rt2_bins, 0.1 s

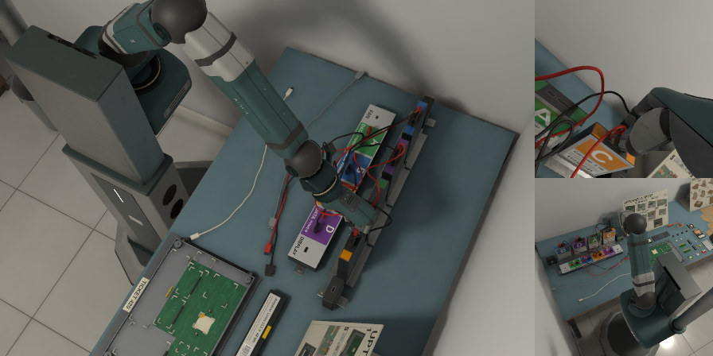R -26 -628 180, -8 -10 -99, -6 -99 10, 0, tips 15 38 124, 16 56 125, 7 45 62. Base. Camera -507 -782 1431, 35 28 -89, 49 -87 -7

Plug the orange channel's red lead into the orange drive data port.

0 128 128 128 128 128 128 255 128 128 128 128 128 128 128 128 128 128 128 128
